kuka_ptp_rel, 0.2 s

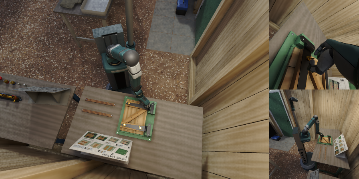R joints -20 44 136 -44 -26, 473 152 923, 26 -19 -95, 75 66 7, 11, tips 18 28 107, 17 66 108, 6 44 73. Torso joints 769. Base. Camera 803 -15 2198, -37 9 -92, 26 96 -1

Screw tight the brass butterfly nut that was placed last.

PTP_REL {A1 0.12, A2 -2.92, A3 0.99, A4 1.93, A5 -0.09}
